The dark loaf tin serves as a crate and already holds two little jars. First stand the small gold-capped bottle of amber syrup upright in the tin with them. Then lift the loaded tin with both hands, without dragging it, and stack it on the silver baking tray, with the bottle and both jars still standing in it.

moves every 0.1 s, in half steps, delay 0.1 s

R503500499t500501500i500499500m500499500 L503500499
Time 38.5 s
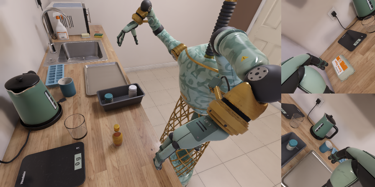C539 R483569442500600500406500465081t513490603i518589604m503590605e529561486 L523571288500600500594500535081t513510603i518411604m503411605e558529346

R504502489t500509501i500491501m500491500
R504506472498502499500t500511501i500486501m500488500
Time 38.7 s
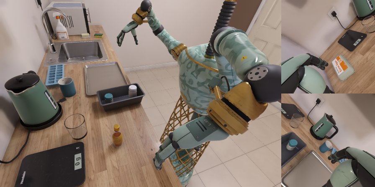C539 R483569441500600500406500465081t513492604i518586605m503587605e528560486 L523571288500600500594500535081t513510603i518411604m503411605e557529346

R502514446496504499500t500514501i500487501m500488500
R502522422494506500500t500511500i500490500m500488500 L505502498
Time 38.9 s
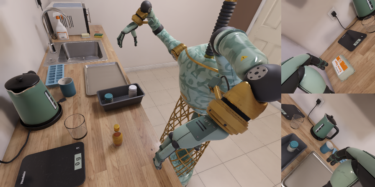C539 R483571436501600499406500467064t513500605i518576606m503579605e527558484 L523571288500600500594500535081t513510603i518411604m503411605e557529346

R501526407494506500500t500510500i500495500m500497500
R501526401494506500500t500502500i500499500m500497500
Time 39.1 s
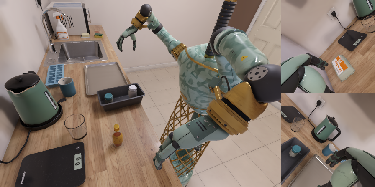C539 R483574426501600497405500469053t513507605i518571606m503573605e524555481 L523571288500600500594500535081t513510603i518411604m503411605e557529346

R500528396492506499500t500508500i500496500m500497500
R500530396490506499500t501518498i500489499m500492499
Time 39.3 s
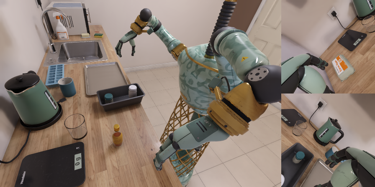C539 R483577415501600494404500471051t513509605i518571606m503573605e521551475 L523571288500600500594500535081t513510603i518411604m503411605e558529346

R500530398492508499500t500504500i500498500m500498500e459474429
R501528399492508499500t500494500i500503500
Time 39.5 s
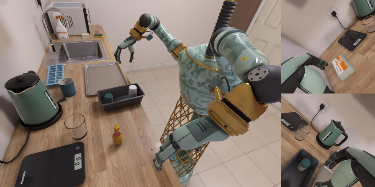C539 R482580404502600492403500474035t513519604i518565605m503568605e517547468 L523571288500600500594500535081t513510603i518411604m503411605e558529346

R502528397490506499500
R500528396490506499500
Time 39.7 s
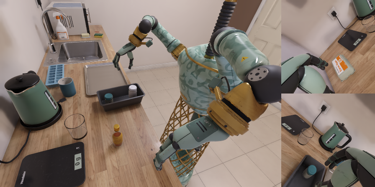C539 R482583392502599489403500477046t513511605i518569606m503570605e514545459 L523571288500600500594500535081t513510603i518411604m503411605e558529346

R500528396492508499500
R500528398492508499500e477504403
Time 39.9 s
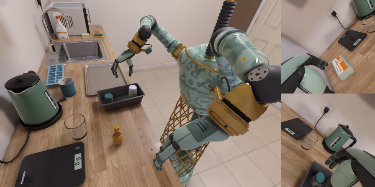C539 R482586381503599486402500480049t513509605i518570605m503571605e511543448 L523571288500600500594500535081t513510603i518411604m503411605e558529346

R500528398492506499500e481516402
R500528398489506500500e490520401
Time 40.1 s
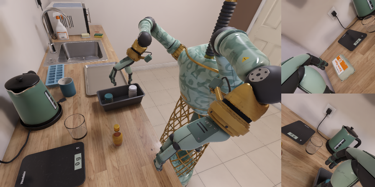C539 R482589370503599484402500482049t513508605i518570605m503571605e509544438 L524571288500600500594500535081t513510603i518411604m503411605e558529346

R499528400489508500500e499524400
R499528400492508499500e506532398
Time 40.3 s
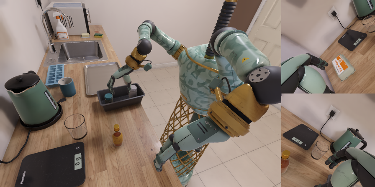C539 R482593358503598481401500485049t513508605i518570605m503571605e510546427 L523571287500600500594500535081t513510603i518411604m503411605e558529346

R498528402492506499500e513540401
R498526408491506501500e523544404
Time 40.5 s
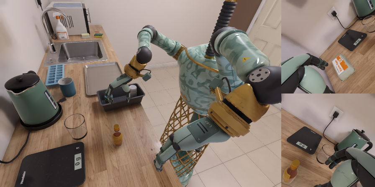C539 R482596347503598479401501487049t513508605i518570605m503571605e511550416 L524571287500600500594500535081t513510603i518411604m503411605e558529346

R499520425491506501500e526544420
R501514448494504500500
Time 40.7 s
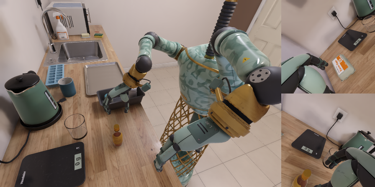C539 R481598338503597476401500490049t513508605i518570605m503571605e514554407 L524571287500600500594500535081t513510603i518411604m503411605e558529346

R501508473496502501500
hold
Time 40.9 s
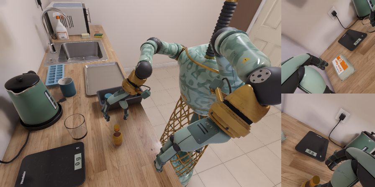C539 R481599334503597475400500490049t513508605i518570605m503571605e516557403 L524571287500600500594500535081t513510603i518411604m503411605e558529347

R501500504
hold
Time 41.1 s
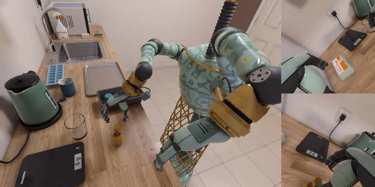C539 R481599333503597474400500490049t513508605i518570605m503571605e516557403 L524571288500600500594500535081t513510603i518411604m503411605e558529347

Rt500501500i500499500m500499500
R502510505t500505500i500495500m500495500
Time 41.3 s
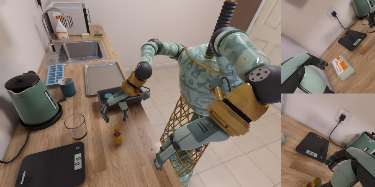C539 R481599334502597474400500490049t513508605i518570605m503570605e516557403 L523571288500600500594500535081t513510603i518411604m503411605e558529346

R504524506
R504538508t500505500i500495500m500495500
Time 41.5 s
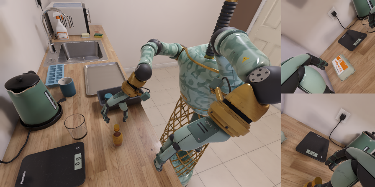C539 R481602334502597474400500490043t513512605i518567605m503567605e516558403 L524571287500600500594500535081t513510603i518411604m503411605e558529346

R501550509t500504500i500495500m500495500
R502546507t500504500i500495500m500495500
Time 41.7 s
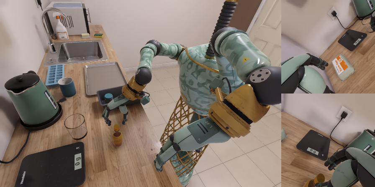C539 R481607334502597474400500490038t513514605i518564606m503564605e515559404 L524571287500600500594500535081t513510603i518411604m503411605e558529346

R504534506t500504500i500494500m500495500
R504520506t500504500i500494500m500495500
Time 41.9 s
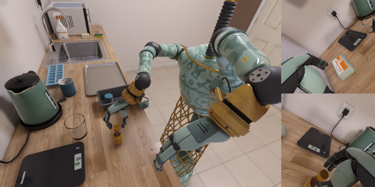C539 R481611334502597474400500490032t513516605i518561606m504561605e514561403 L523571288500600500594500535081t513510603i518411604m503411605e558529346

R504508506t500504500i500494500m500495500
R502502505t500504500i500494500m500495500
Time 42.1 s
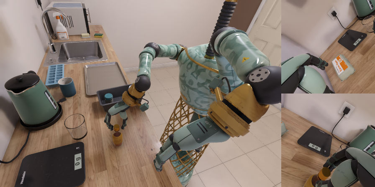C539 R481612334502597474400500490027t513518605i518557606m504558605e514561403 L524571287500600500594500535081t513510603i518411604m503411605e558529346

Rt500505500i500494500m500495500
Rt500505500i500494500m500495500
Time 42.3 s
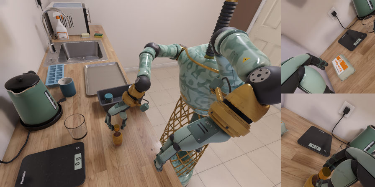C539 R481612334502597474400500490022t513520605i518554606m504555605e514561403 L524571287500600500594500535081t513510603i518411604m503411605e558529346

Rt500505500i500494500m500495500
Rt499500500i500499500m500495500
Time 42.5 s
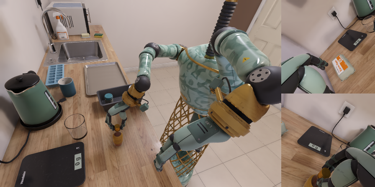C539 R481612334502597474400500490017t513522605i518552606m504552605e514561403 L524571287500600500594500535081t513510603i518411604m503411605e558529346

Ri500499499m500494500
Rt500503499i500495498m500499499
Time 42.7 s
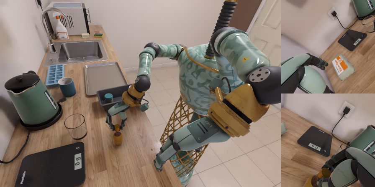C539 R481612334502597474400500490017t513521605i518552606m503550606e514561403 L524571287500600500594500535081t513510603i518411604m503411605e558529346

Rt501510498i500492498m500499499
Rt501514497i499491498
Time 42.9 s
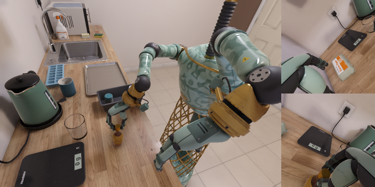C539 R481612334502597474400500490016t513522605i518550605m503550605e514561403 L524571287500600500594500535081t513510603i518411604m503411605e558529346

Ri499492498m500498499
Rm500497498
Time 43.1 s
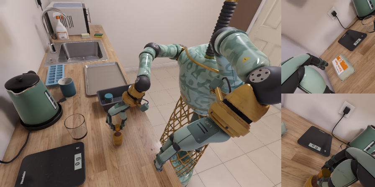C539 R481612334502597474400500490014t513523605i517551606m503550605e514561403 L524571287500600500594500535081t513510603i518411604m503411605e558529346

Ri499491497
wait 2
Rt501512497i500490497
R506500508
R505500510t501513496
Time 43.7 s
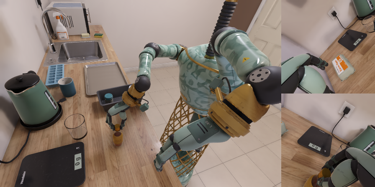C539 R481612334502597474400500490014t513523605i518550606m503550605e514561404 L524571287500600500594500535081t513510603i518411604m503411605e558529346

hold
Ri499490496
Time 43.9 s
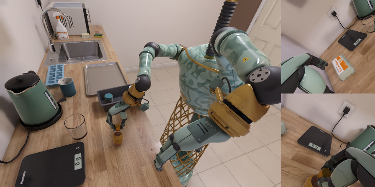C539 R481612335502597474400500490014t513524605i518550606m503550605e514561404 L524571287500600500594500535081t513510603i518411604m503411605e558529346

Rt502513496m500496499
Rt502514496i499489496
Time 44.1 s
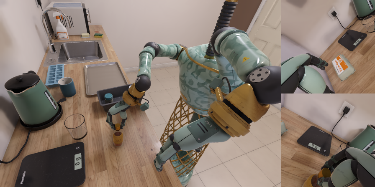C539 R481612335502597474400500490014t513524605i518550606m503550605e514561404 L524571287500600500594500535081t513510603i518411604m503411605e558529346

R502490505500504500500
R504476506500508500500t502515496
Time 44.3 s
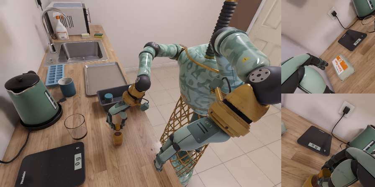C539 R481612335502597474400500491014t513524605i518550606m503550605e514560404 L524571287500600500594500535081t513510603i518411604m503411605e558529346

R504452512500516500500
R504430520500524500500e514480496
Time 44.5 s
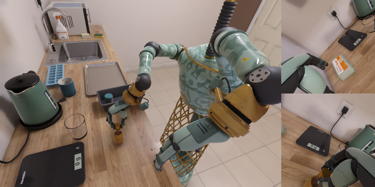C539 R481609335501597474400500495014t513524605i518550606m503550605e515558403 L523571287500600500594500535081t513510603i518411604m503411605e558529346

R504426537500530500500
R502434556500536500500
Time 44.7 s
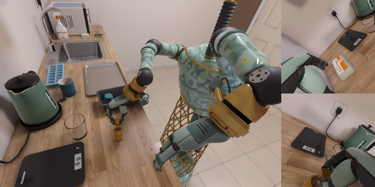C539 R481601337499597474400500505014t513524605i518550606m503550605e516554404 L523571287500600500594500535081t513510603i518411604m503411605e558529347

R501448570500538500500
R499460582500538500500
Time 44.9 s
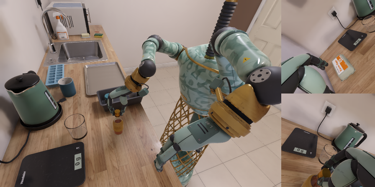C539 R481594343495597475402500519014t513524605i518550606m503550605e516550408 L524571287500600500594500535081t513510603i518411604m503411605e558529347

R497470592500538500500
R499480599500538500500e485478554
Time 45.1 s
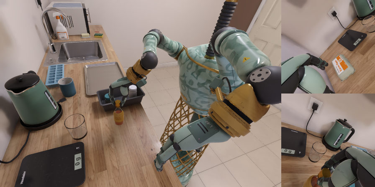C539 R480591352492597475405500533014t513524605i518550606m503550605e516545413 L524571288500600500594500535081t513510603i518411604m503411605e558529347

R500486604500538500500
R500486604500538500500
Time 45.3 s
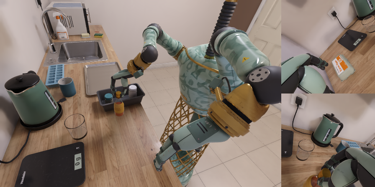C539 R480589363488596476411500545014t513524605i518550606m503550605e514543421 L523571288500600500594500535081t513510603i518411604m503411605e558529346

R499486606503538499500
R499488606503538499500e494490555
